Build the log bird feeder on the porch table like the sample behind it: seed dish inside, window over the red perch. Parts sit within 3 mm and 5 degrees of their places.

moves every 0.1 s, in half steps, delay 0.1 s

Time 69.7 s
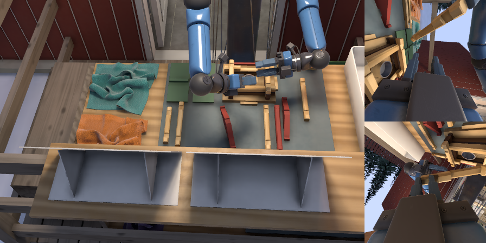C555 R535779484582543538443561555019e487727537 L542792509401511494489401511032e597760589

R485490481540542497500 L496488491515482516500
R484490479540542497500 L498494494508488511500
R483492478539542495500 L499496496505494506500
R483492478539542495500 L499498498501498502500
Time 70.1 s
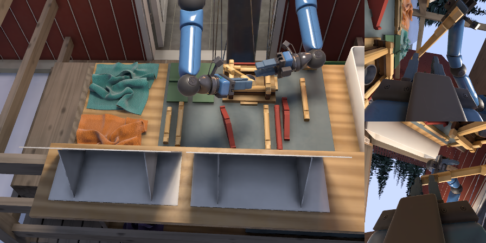C555 R531777480593531522467539586019e483733543 L542790507402500482500400500032e597760592

R483494478540540497500
R484496479539538495500
R485506484532534496500
R488518487526526498500
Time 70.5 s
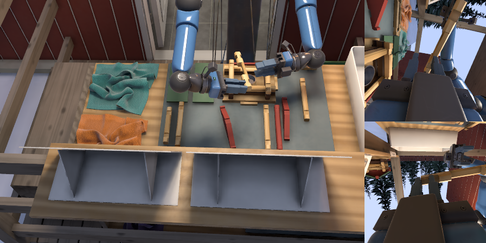C555 R528776475597525501496511599018e481740551 L542790507402500481500400500032e597760592

R493532490516516498500
R496544495507508500500
R498546497
R499540498
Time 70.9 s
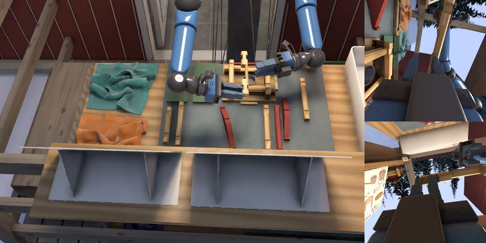C555 R526784473597524493507501600018e480738549 L542790507402500481500400500032e597760592

R500530500
R501518502
R501508502
hold
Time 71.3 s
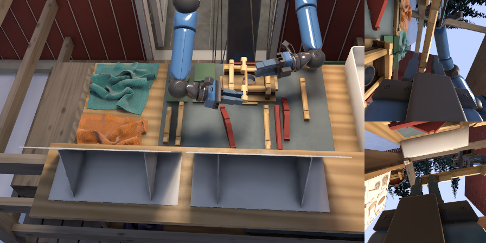C555 R526790473597524493507501600018e480734544 L542790507402500481500400500032e597760592

hold
L496500501
L488502501500500503500
L481502502498500504500
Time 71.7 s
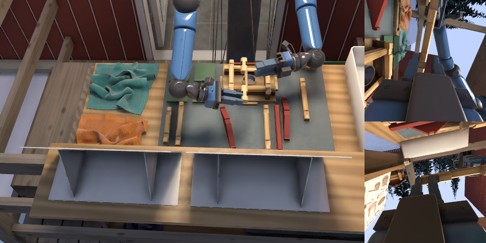C555 R526790473597525493507501600018e480734544 L541790507402500481500400500032e597760592

R500498500502500499500 L474500502498500504500
L470500503
L468502504500500503500
R498500501 L471500505
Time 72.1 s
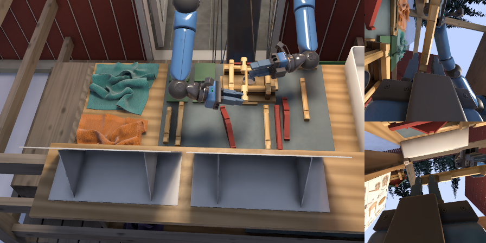C555 R526790473597524493507500600018e479733544 L535791508402497482503400501032e596760591

L477498503
L486498501
L491498502
L496498501
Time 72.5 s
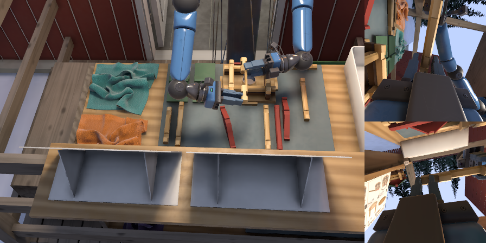C555 R526790473597524493507500600018e479733544 L530791508402496482504400501032e596760591

hold
L500500500500500500468
hold
hold
hold
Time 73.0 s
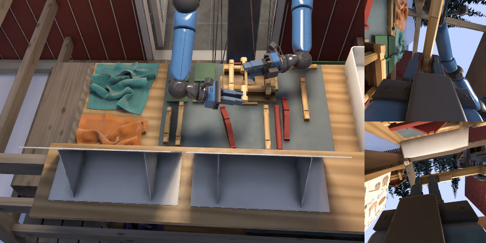C555 R526790473597524493507501600019e479733544 L530791508402496482504400501021e596760591

hold
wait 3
R501500502500500500515
hold
hold
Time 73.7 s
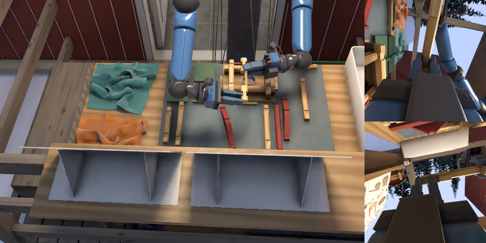C555 R526790473597524493507501600021e479733544 L530791508402496482504400501019e596760591

R500498500
hold
hold
R496500501
R487500502
